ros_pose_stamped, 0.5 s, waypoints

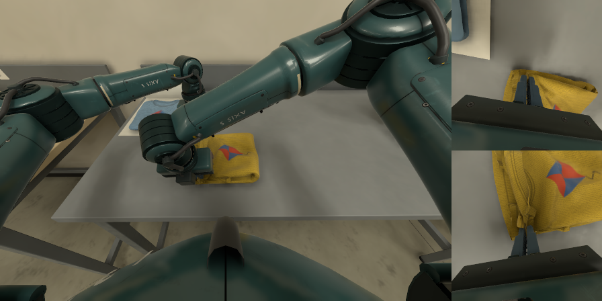R 366 76 31, 36 -9 -93, 2 -99 11, 4. L 546 80 32, -3 -9 -100, 1 -100 9, 4. Base. Head 0 45. Camera 110 0 380, 71 0 -71, 0 -100 0
right_pose: {position: {x: 0.3662, y: 0.0756, z: 0.0312}, orientation: {x: 0.981, y: 0.018, z: 0.184, w: 0.052}}
right_gripper: {position: 0.0040}
left_pose: {position: {x: 0.5459, y: 0.0799, z: 0.0316}, orientation: {x: 0.999, y: 0.003, z: -0.017, w: 0.047}}
left_gripper: {position: 0.0039}
base: {forward: 0.0000, left: 0.0000, turn_left: 0.000}
head: {pan: -0.001, tilt: 0.787}

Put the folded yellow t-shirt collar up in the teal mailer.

right_pose: {position: {x: 0.3649, y: 0.0748, z: 0.0249}, orientation: {x: 0.983, y: 0.015, z: 0.180, w: 0.031}}
right_gripper: {position: 0.0024}
left_pose: {position: {x: 0.5443, y: 0.0787, z: 0.0256}, orientation: {x: 1.000, y: 0.003, z: -0.017, w: 0.026}}
left_gripper: {position: 0.0023}
